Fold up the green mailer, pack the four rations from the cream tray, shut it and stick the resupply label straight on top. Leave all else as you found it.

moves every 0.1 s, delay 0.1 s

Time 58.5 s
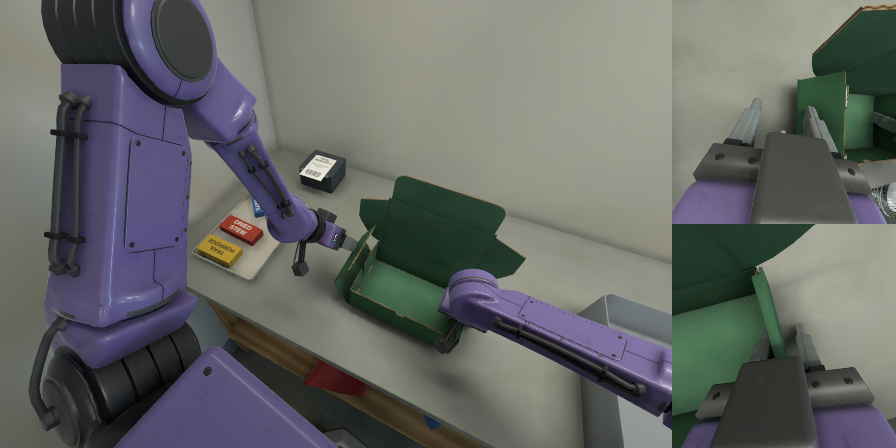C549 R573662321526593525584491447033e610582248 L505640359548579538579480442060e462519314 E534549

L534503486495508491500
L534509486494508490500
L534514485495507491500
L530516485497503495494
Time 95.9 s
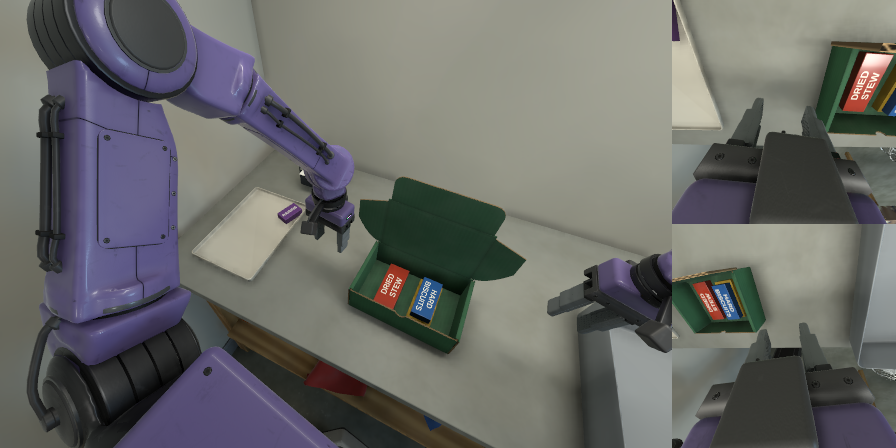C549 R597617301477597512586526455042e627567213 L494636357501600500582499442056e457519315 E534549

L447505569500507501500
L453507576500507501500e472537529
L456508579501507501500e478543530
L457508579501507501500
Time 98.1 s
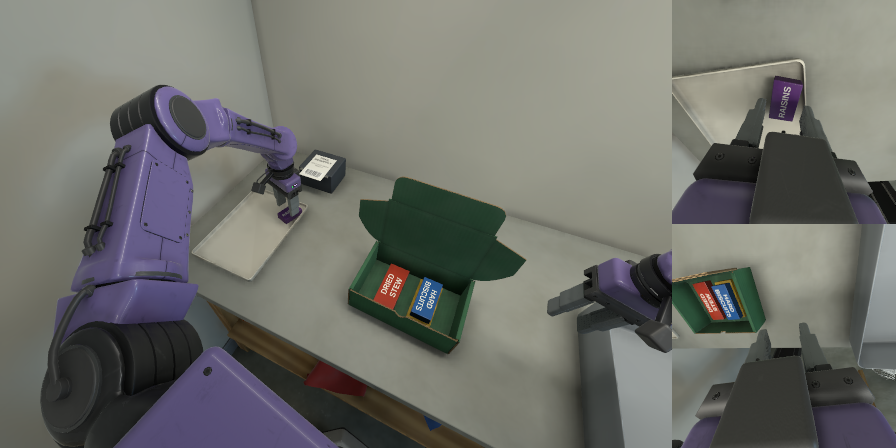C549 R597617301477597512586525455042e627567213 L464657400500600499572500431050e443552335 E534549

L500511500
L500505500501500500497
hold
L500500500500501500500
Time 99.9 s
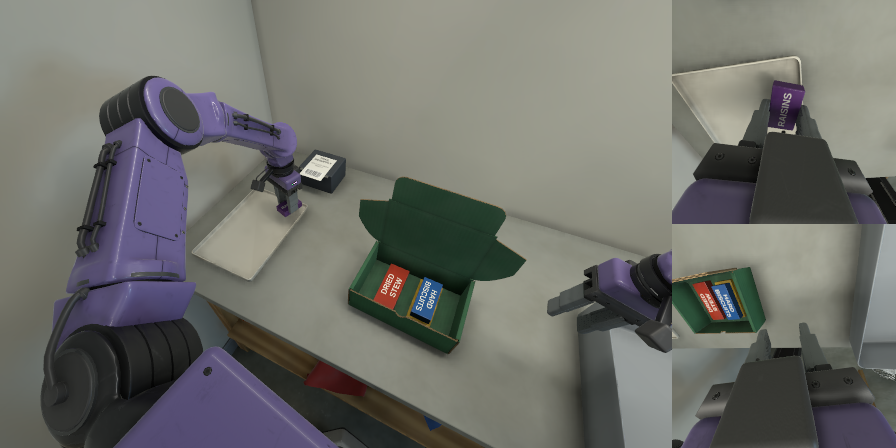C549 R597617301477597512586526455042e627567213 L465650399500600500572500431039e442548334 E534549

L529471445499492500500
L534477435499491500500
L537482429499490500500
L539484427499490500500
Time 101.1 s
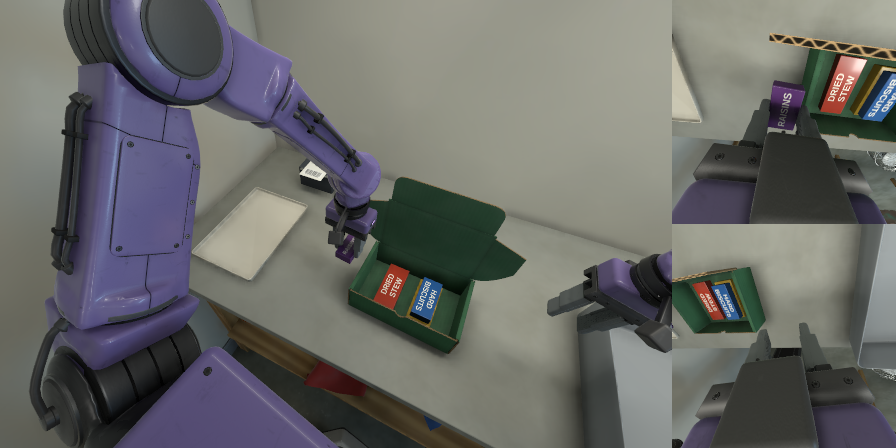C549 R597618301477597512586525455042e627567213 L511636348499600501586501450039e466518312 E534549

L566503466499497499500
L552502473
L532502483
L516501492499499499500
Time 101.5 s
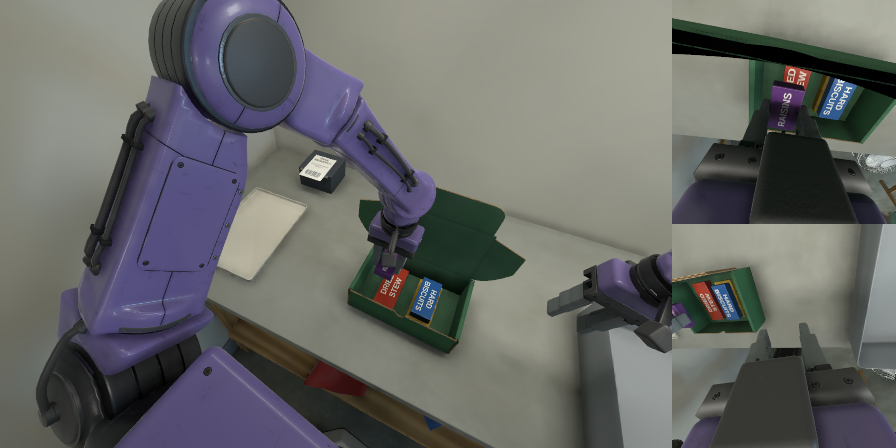C549 R597618301477597512586526455042e627567213 L530636338499600500588501453039e480520308 E534549

L506501497
hold
hold
hold
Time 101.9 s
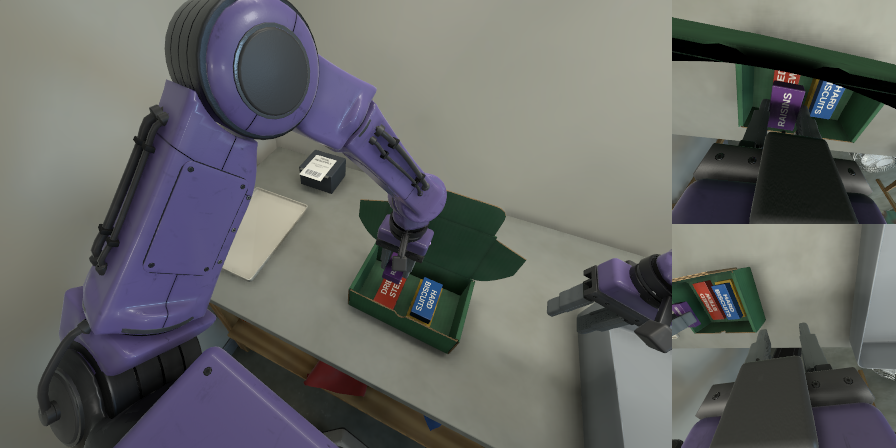C549 R597618301477597512586525455042e627567213 L533637337500600500588500453039e483521307 E534549

hold
R500499499 L500507500
R499499498 L500516500
L500530500
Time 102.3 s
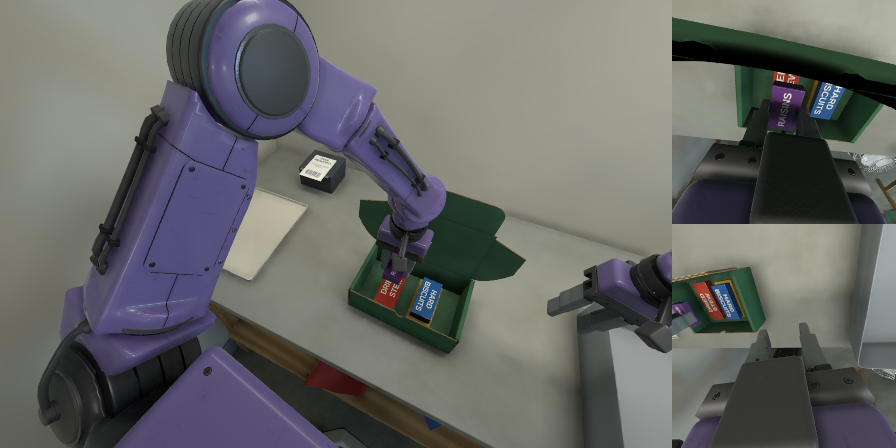C549 R597618301477597512586526455042e627567213 L533638337500600500588500453039e483521308 E534549

L500540500
L500540500
L500535500
L500524500
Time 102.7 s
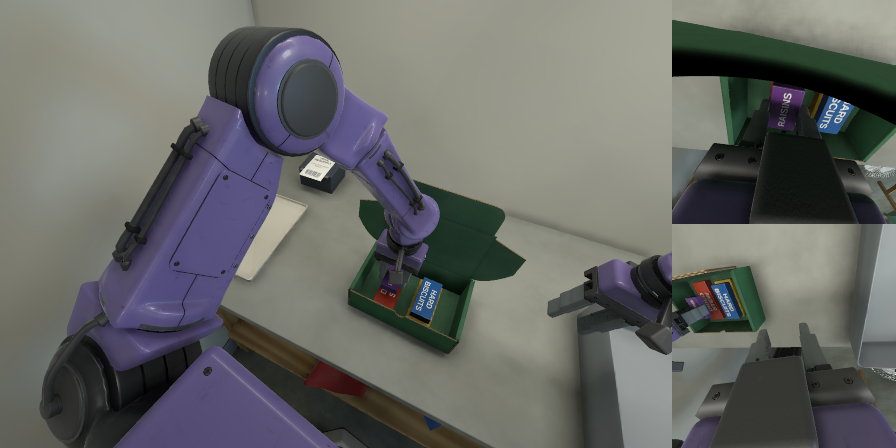C549 R597617301477597512586526455042e627567212 L533649337500600499588500453039e488527311 E534549

R500499500 L499515500
L500507500
L500504500501500500515
L500501500
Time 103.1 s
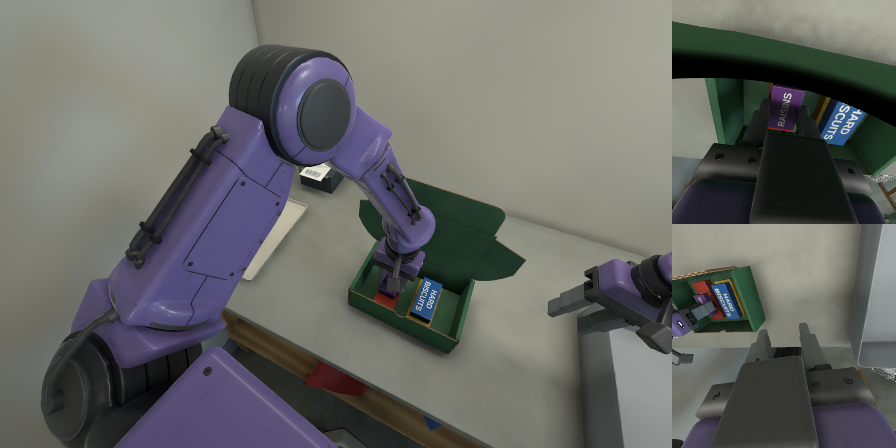C549 R597617301477597512586526455042e627567212 L533655337500600499588500453039e491531312 E534549

hold
hold
R499499500501499500497 L500498500
R498497503503491499500 L500489500
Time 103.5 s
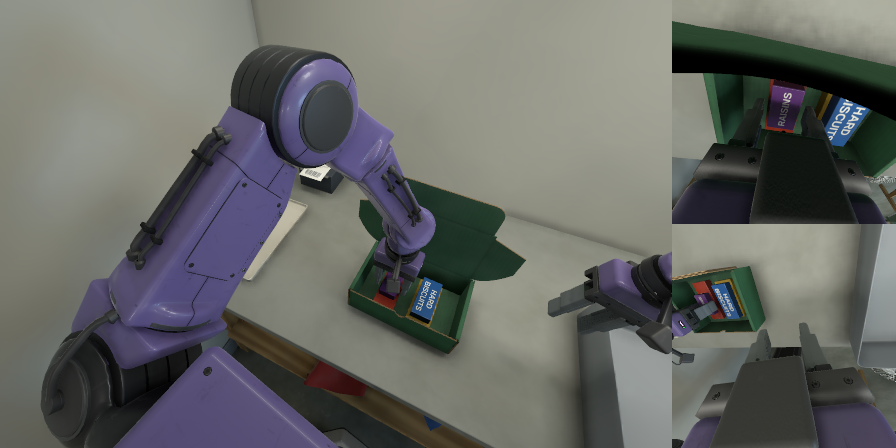C549 R597617301477597512586526455042e627567213 L533655337500600500588500453054e492531312 E534549

R496493507507481498497 L500477500500501500500
R493488512511466497500e499506508 L497459501500504499500
R490484516515454496500e498508512 L493446503500509498497
R488481518517446495500e497508516 L485439507501521494500
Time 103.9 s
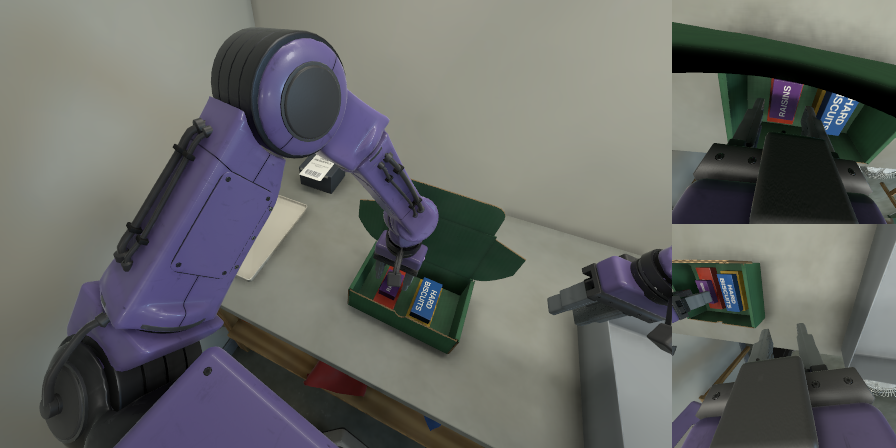C549 R596615303476596514594527478036e627568213 L533647337500600501587500451053e489528310 E534549

R487481520518444494500e496510519 L476438512502533491497
R488483525518444494500 L468439516503545488500
R490488531518446495497 L463441518503552487497
R493495541517448495497 L463445521503555486500e393510518
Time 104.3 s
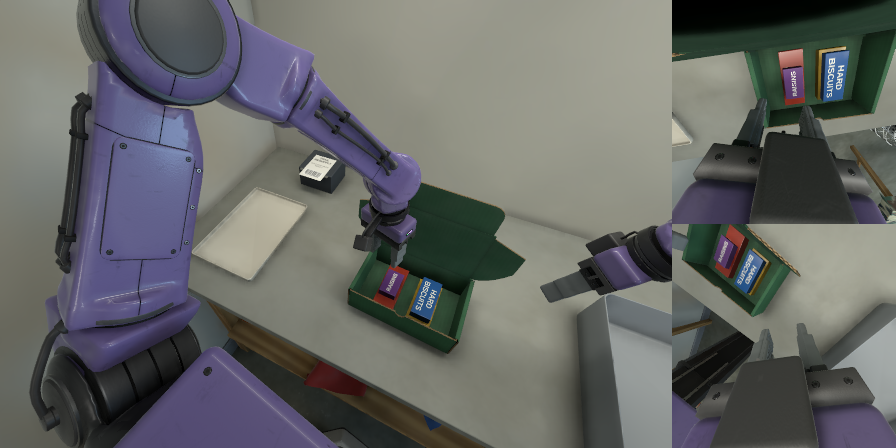C549 R592609310472595517589519541036e626571219 L526627341511599501564494424045e468517310 E534549

R495501549515452496500 L466451524503555486497e400526520
R497506548513460496500 L475462532504553486500e421539524
R498506541510469497500 L484474540504550487497
R500505526507481498500 L492488549503546488500
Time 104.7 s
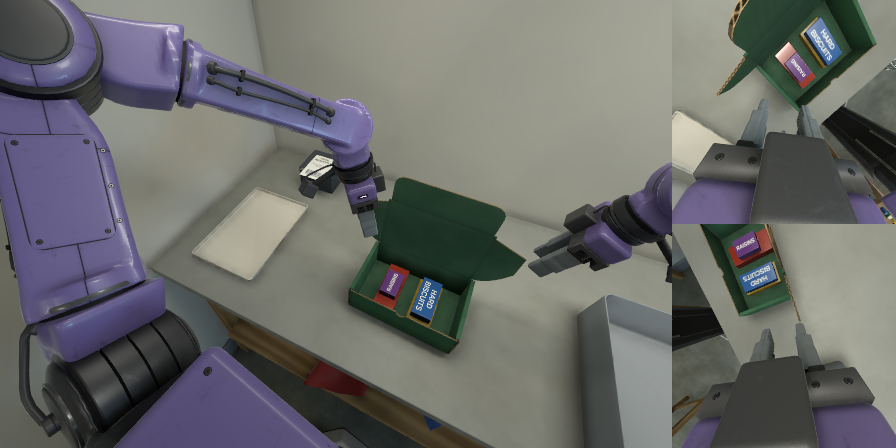C549 R590609324467593516557506582033e621574232 L516611349525597494509491401039e437522316 E534549

R501503513 L499497553503542489497
L502502548503535491500
L503503539502527493500
L502502524502517495500
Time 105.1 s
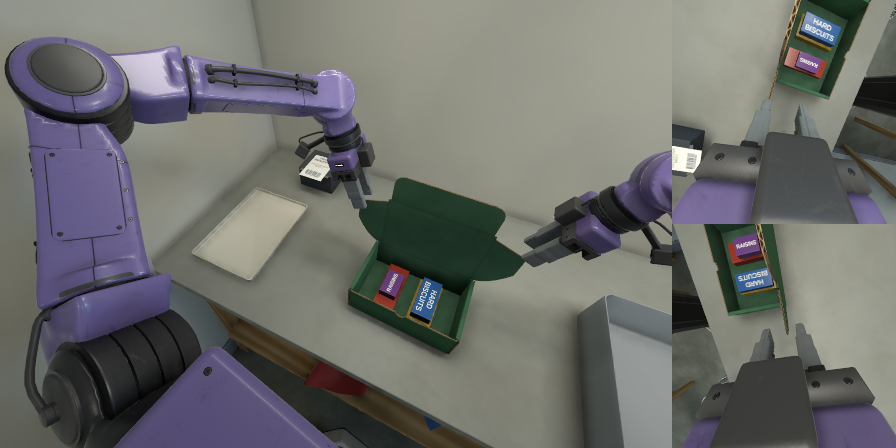C549 R590610329466593516547502588033e617575238 L515610364531594484463496407036e431536325 E534549

hold
L500500504
L500499501501501500497
L500499500500500500497
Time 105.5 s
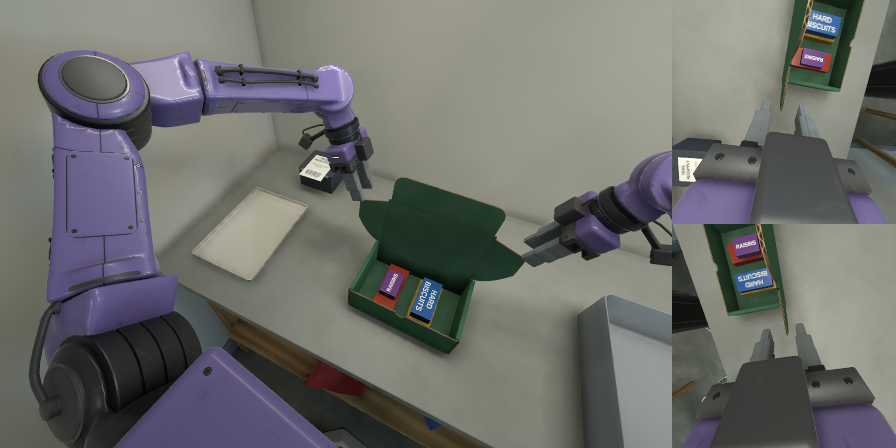C549 R590610329466593516547501588033e617576238 L515610369532593481453498412036e434540328 E534549

hold
L500500500
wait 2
R498505501 L502505499
R496511502 L504511498
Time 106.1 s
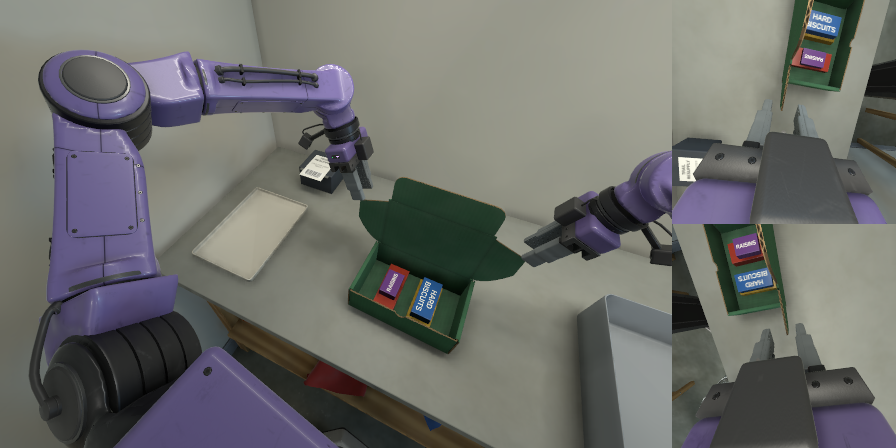C549 R590610329466593516547501588033e617576238 L515610369532593481453498412033e434540328 E534549

R493521504e497514504 L508521496
R491527506 L510527494
R490527506 L509527494
R492522504500499500475 L507522495501500500475
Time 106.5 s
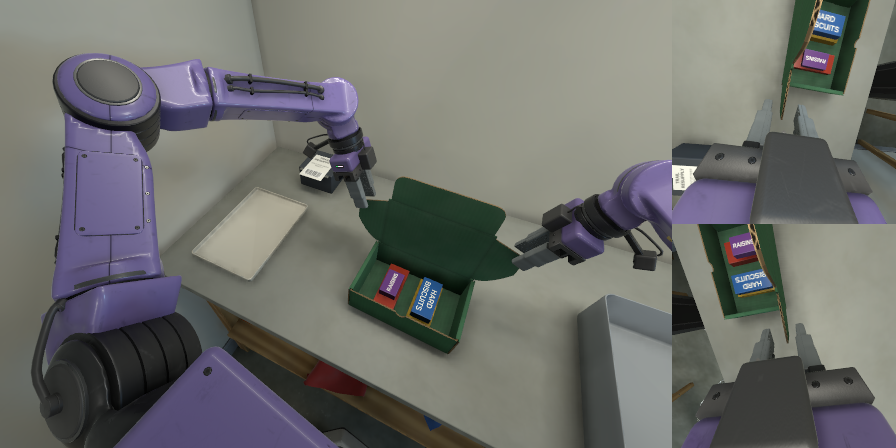C549 R588616331466593516547502588033e616578239 L518616368532593481453498412033e435541329 E534549

R495514502 L504514496
hold
hold
R499503500500502500500 L501502499500498500500
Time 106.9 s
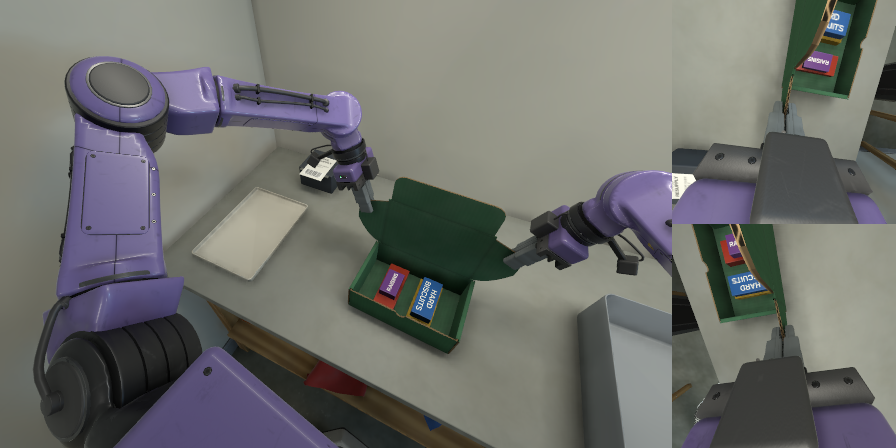C549 R587620331466593516546501589006e616581240 L519620367532593482453499412006e437542331 E534549

R498503499500508500500 L500502498499492500500
R496503496500517500500 L499502495499483500500
R491503492500533500500e513499478 L498502488500467500500
R486503488500547500500e515495474 L498502482500452501500e490467477
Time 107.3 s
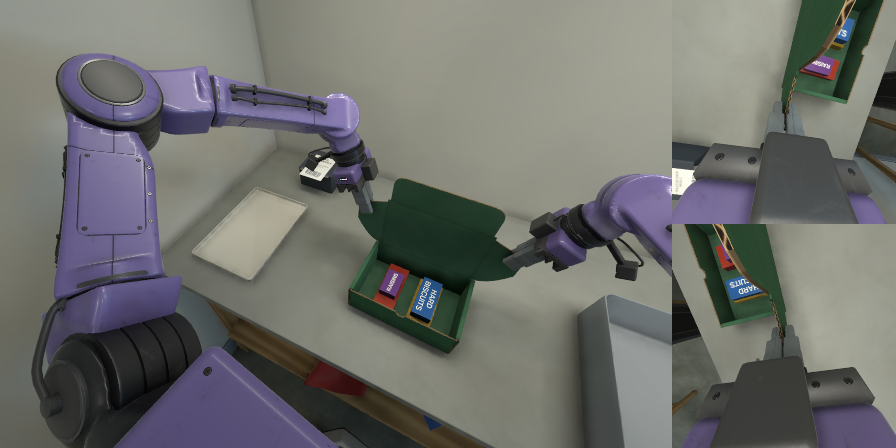C549 R586620331469593520555501583006e617580239 L519620366534593485463499407007e436541330 E534549

R480502487500561500500e513489478 L501501476500439501500e507448466
R476502488500569500500e507482488 L505501474500431500500
R473502493500573500500e497474507 L509501475500426500500
R473503498500574500500e487469524 L511500478501425500500
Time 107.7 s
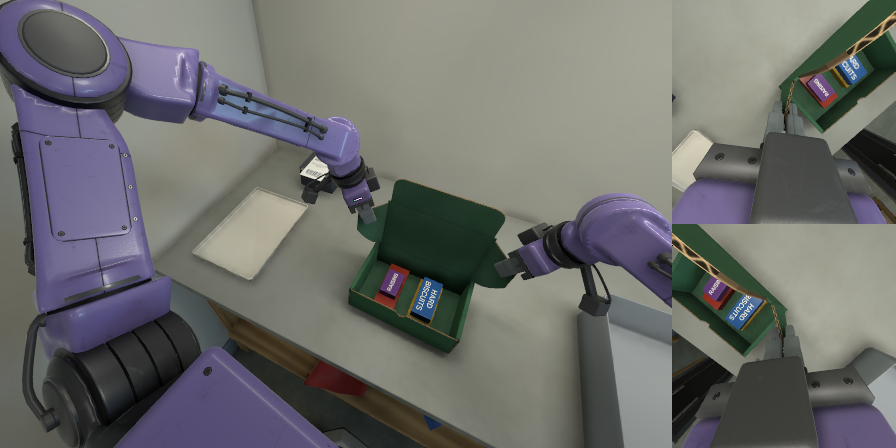C549 R581621327489593534595500532007e621578232 L520621359535593509526499404007e437528321 E534549

R475502502501569500500e479468534 L513500482501430500500
R479502505501562500500e474469537 L514500487501438500500
R484502506501548500500e475475532 L513500491501452500500
R489501506501535499500e478482526 L511500495501465500500
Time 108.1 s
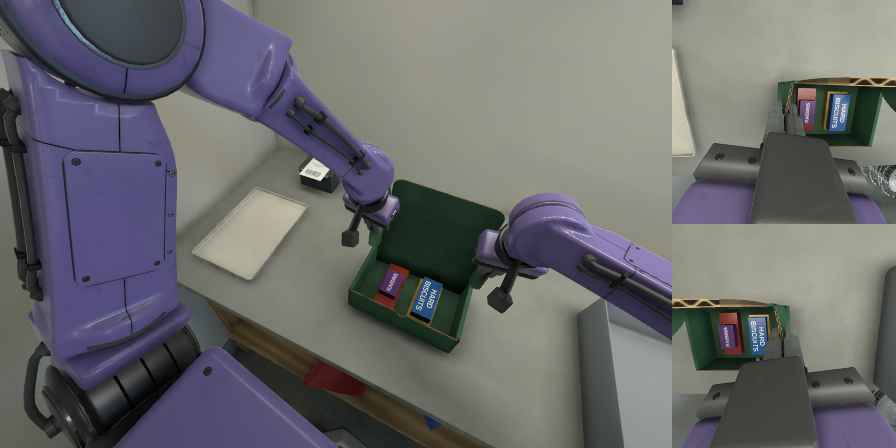C549 R573621327514593533592500460007e616568240 L523621353519593530585500447007e467510299 E534549

R493501504500521499500 L507499497501479500500
R497501502500509500500 L504499499500491500500
R501501500500496500500 L500499501500504500500
R505500498500485500533 L496499503500516499533
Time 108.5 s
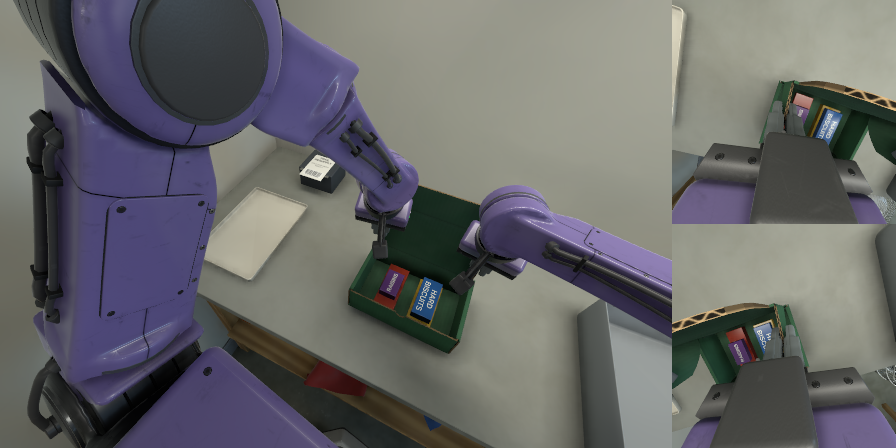C549 R571621328522593529580499440007e610563246 L525621352511593535595501469007e480510289 E534549

R508498495500473500500e519514478 L491496504500528499500
R510492492500465501500e523516471 L487490504499535499500
R508476489499468501500e519505473 L483479501497532498500
R502459488497477502500e510489482 L481469498492523497540
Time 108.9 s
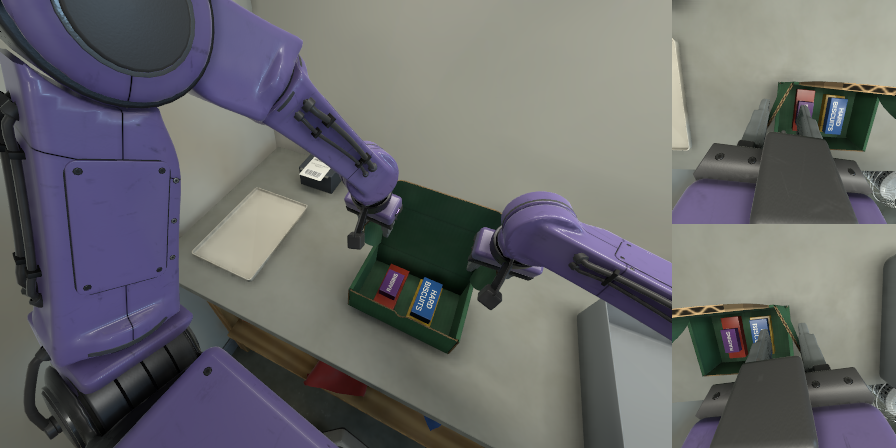C549 R573620326513593534594500465040e614566241 L522619353521593529582500443040e469509296 E534549

R491444496491491503500e492472505 L482469499481510493540
R482437507485502505500e473459526 L485476503469500489522
R476438520480511506500e454454543 L488486509457492487500
R475442530479515506500e440456549 L489492514450489485500
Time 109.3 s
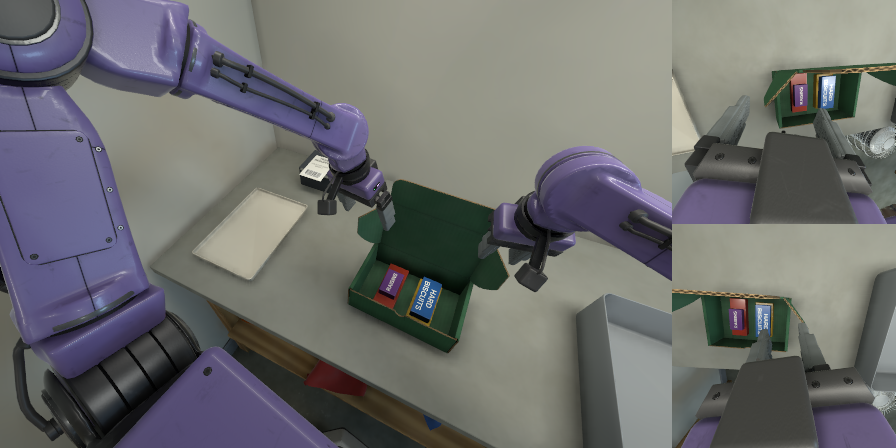C549 R571603326506597525597501475040e614561241 L517610354532595506574480435092e444513307 E534549

R480453538481515506500e433469550 L490493516447487485500
R486464542485514505500 L491490515447486484500
R492476538490512504500 L493489514449486485500
R497486532494509503500 L495490513452487485500
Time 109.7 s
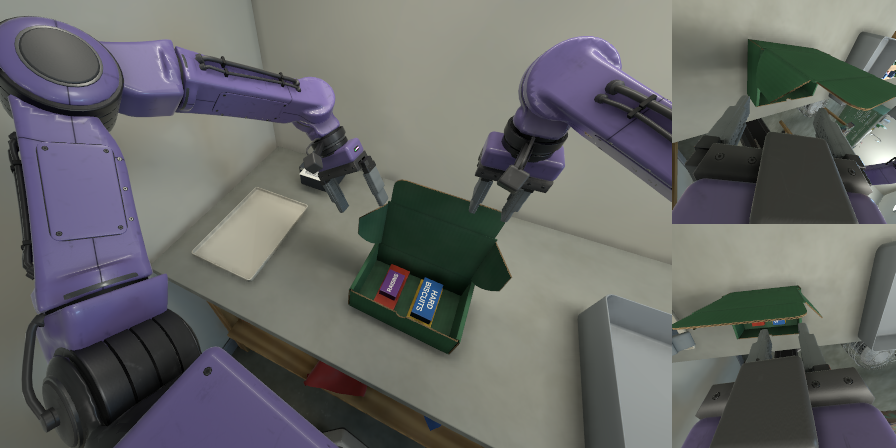C549 R565588337502600504592499460040e595549255 L514607357549578461573439470092e432531322 E534549

R499494520 L501497510460489488500
R501498511499503501500 L507504505469492491500
L512509499480495494500
R502500500501501500500 L514511494
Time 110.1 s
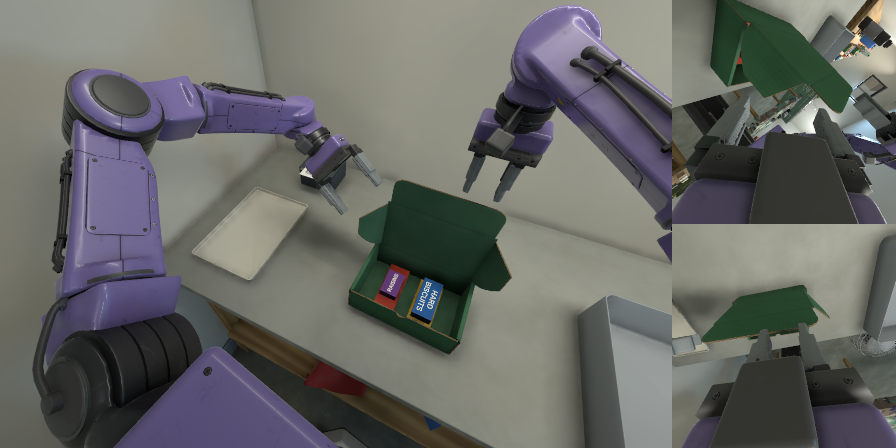C549 R564586343500600499589499454040e580549263 L514607360564549440565425508092e433545330 E534549

L511508494
hold
hold
hold
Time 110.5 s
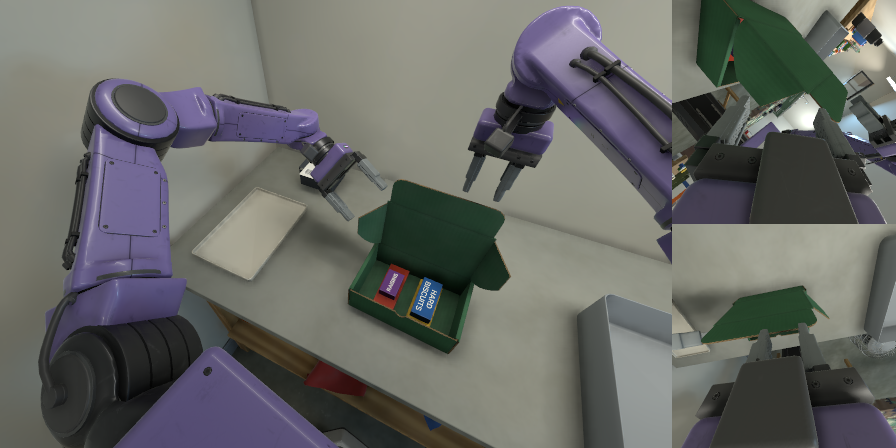C549 R564586344500600500589500454040e579549263 L517609359566544438563424513092e435549333 E534549

hold
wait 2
R499507496
R498514493
R498518493
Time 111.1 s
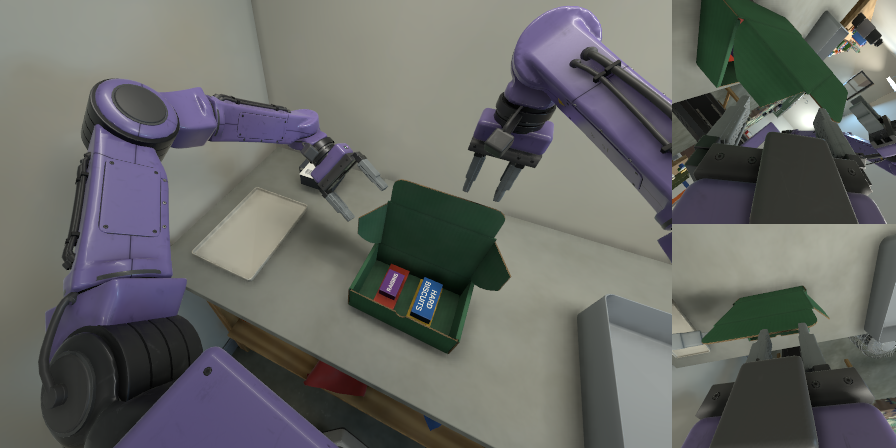C549 R564586344500600500589500454040e580549263 L517609359566544439563424513092e435549333 E534549

R499517495
R499512495
R497507494
R496505491e511502496
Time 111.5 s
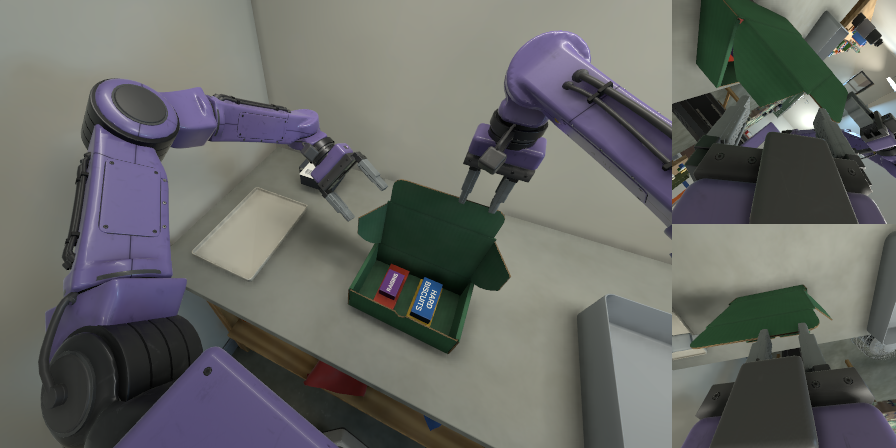C549 R563591342500600500589500454040e584550262 L517609359566544439564424513092e435549333 E534549

R494506489
R493507487
R492509485
R492511484
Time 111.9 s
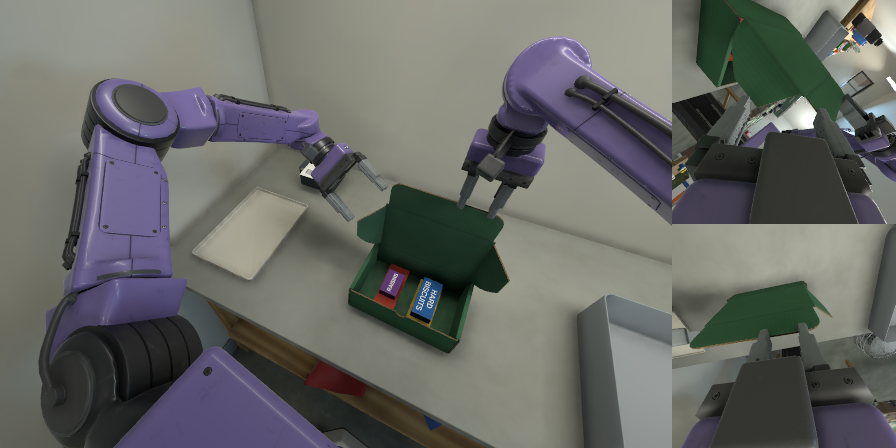C549 R562591339500600501589500453040e588550260 L517609359566544439563424513092e435549333 E534549

R492513484
R492515484
R492518485e514506493
R493523486
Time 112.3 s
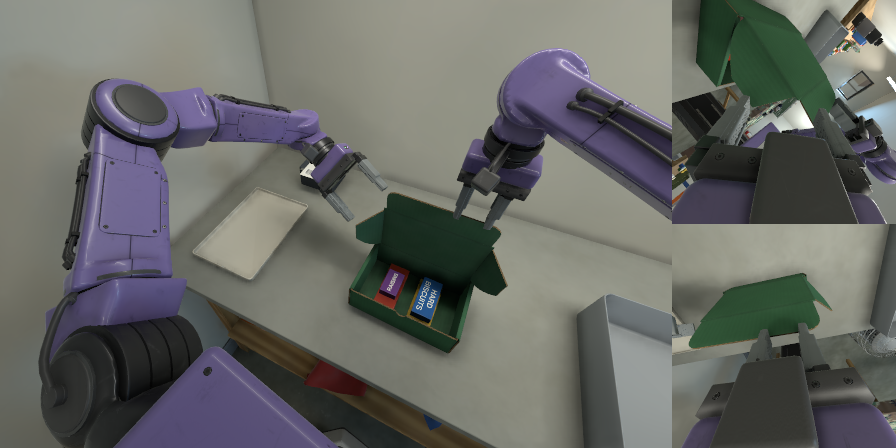C549 R559592334501600501589500453040e593548257 L517609359566544439563424513092e435549334 E534549

R493528486
R494534488
R494536488
R496536492e510517499
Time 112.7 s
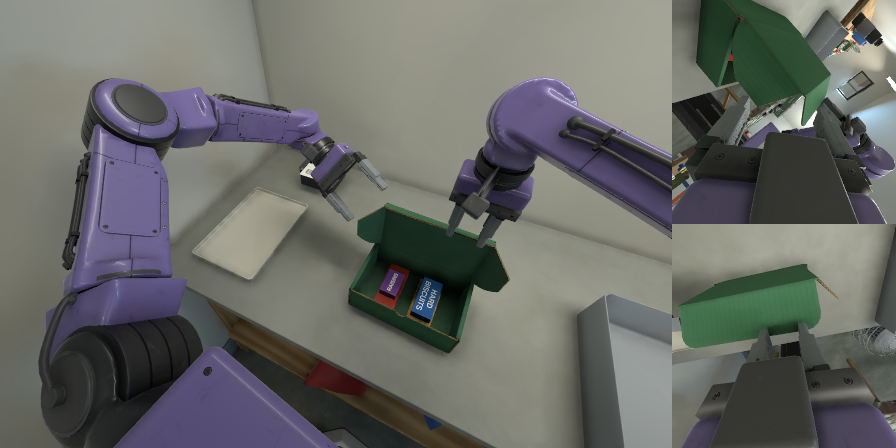C549 R556599328500600501589500453040e597550255 L517609359566544439563424513092e435549333 E534549

R499536497e507520502
R503536505e503522505
R505534509e500521507
R502525502
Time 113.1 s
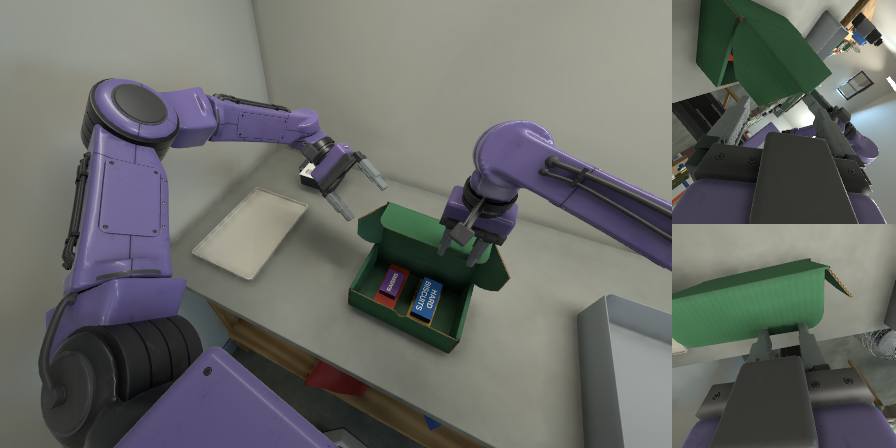C549 R555610327500600500589500454040e599555255 L517609359566544439563424513092e435549333 E534549

R496514489500500501500
R494503474500501504500
R499496463501502510540
R518492459502505521540e549513451
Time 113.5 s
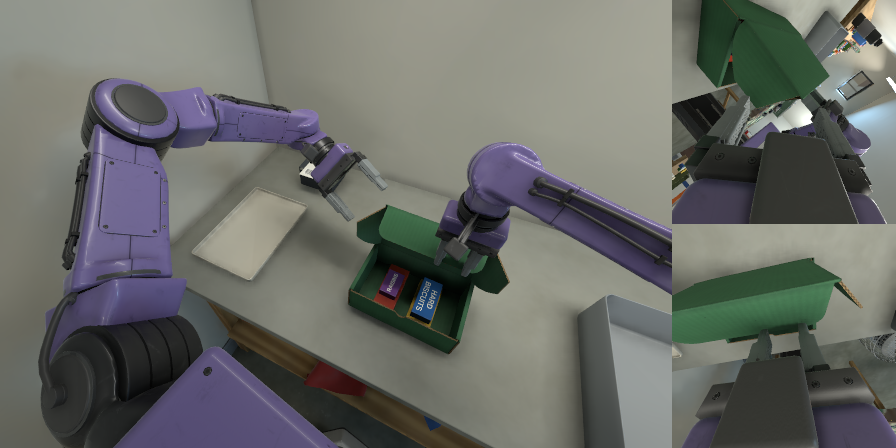C549 R555616324499600500589501454040e601558253 L517609359566544438563424513092e435549333 E534549

R538488461503507531538e559529433
R554486467504509540500
R560484476505510545500
R557486494505510548500
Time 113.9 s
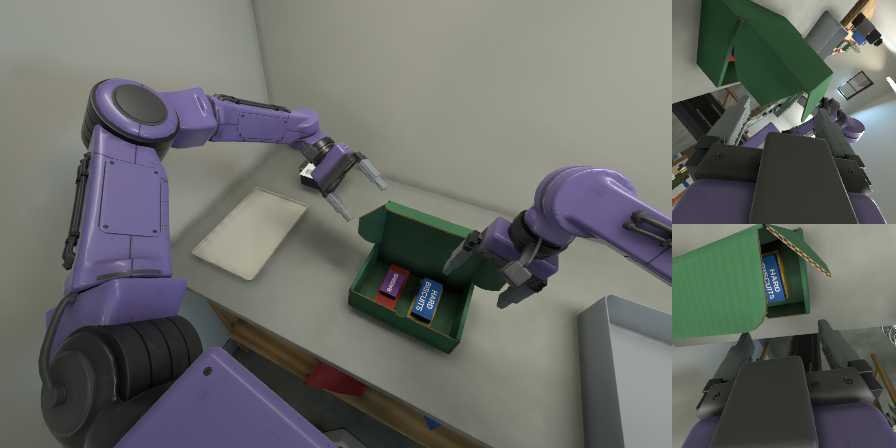C549 R563613312472596504582526448092e618565236 L517609359566544438563424513092e435549333 E534549

R550489512505511550500e512544470
R537494530505510547500
R524500539505509541500
R510503536504507530500
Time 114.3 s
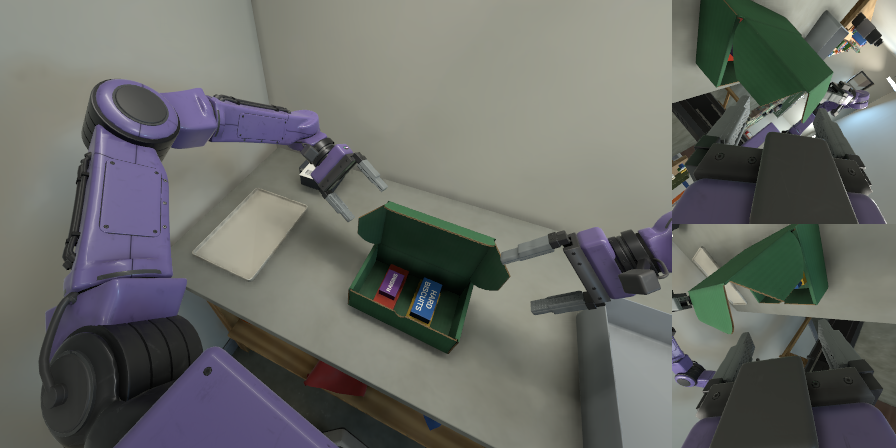C549 R579609314428568513550565443092e624578223 L517610359566544439563424513092e435549333 E534549

R501504527502505519500
R496502516
hold
hold
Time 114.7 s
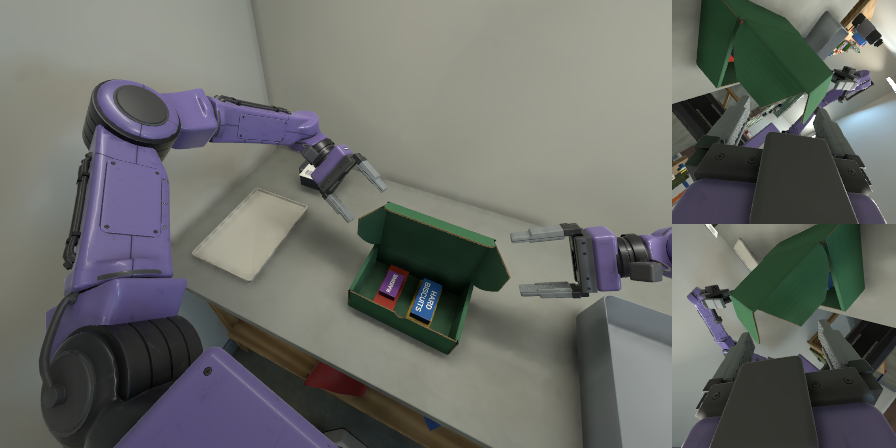C549 R581610323413546520528577442092e621585228 L517610359566544439564424513092e435549333 E534549

hold
hold
R494501504 L505501494501500499500
R487501507 L510501488503500499500
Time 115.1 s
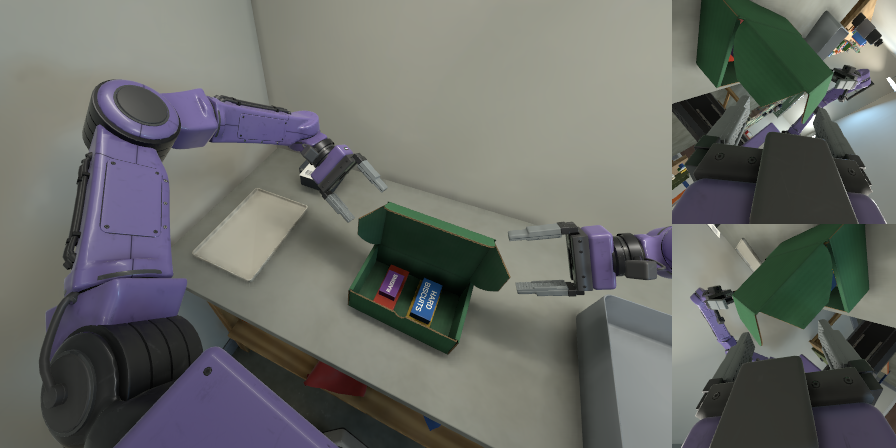C549 R581611324413545520527577442092e621586229 L517610359566544439564424513092e435549333 E534549

R480501508 L514501482
R476500506500500501500 L515501480
R476500504 L516501481
R477500504e498504504 L517500483
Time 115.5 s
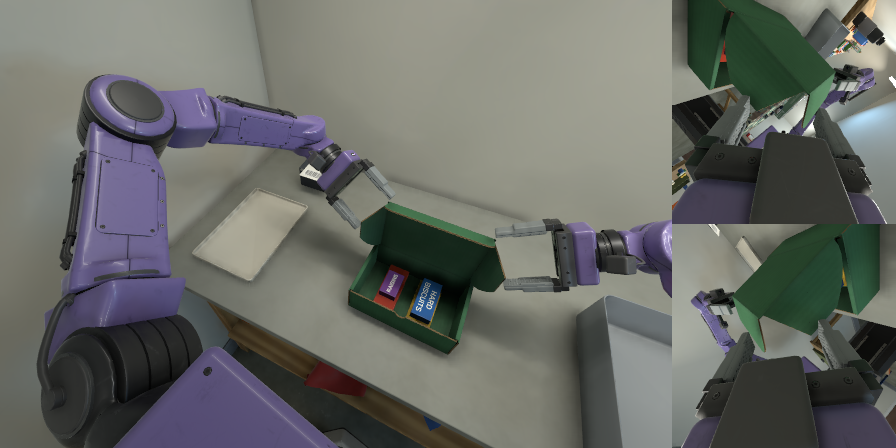C549 R575611326413545520526577442092e620586231 L521611354566545440563423511092e435548332 E534549

R480500506e497504506 L517500487
R483500508e496504507 L516500490
R487499509e495503508 L514499494
R491500508e496500507 L511500497
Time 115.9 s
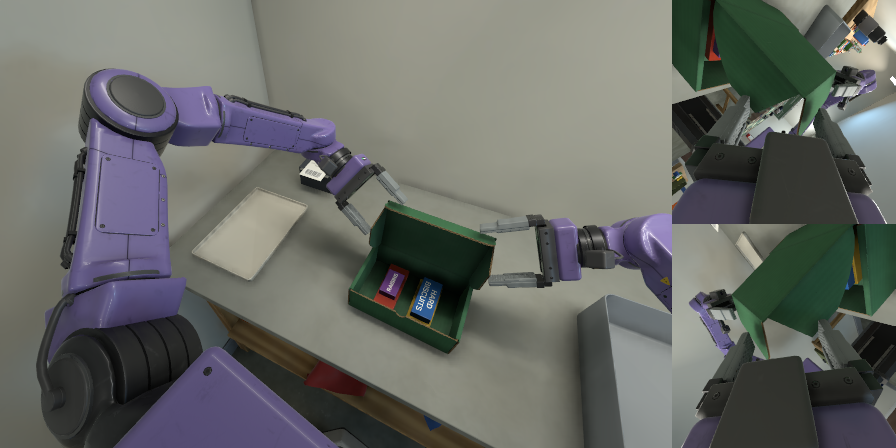C549 R568610328413545520526577442092e619586233 L527610350566545440563423511092e436546332 E534549

Re498499503 L507500498
R497500502
hold
hold
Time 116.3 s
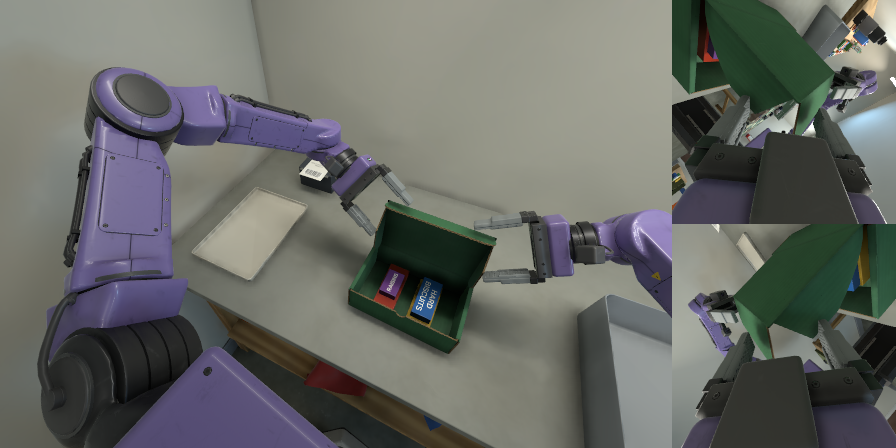C549 R567610329413545520526577442092e618586234 L529610349566545440563423511092e438546332 E534549

hold
R501504504490500505500 L502504503490500504500
R503508507482500510500 L504509506482500509500
R504512508478501512500 L504513507477500512500
R503514506481500510500 L504515505481500510500
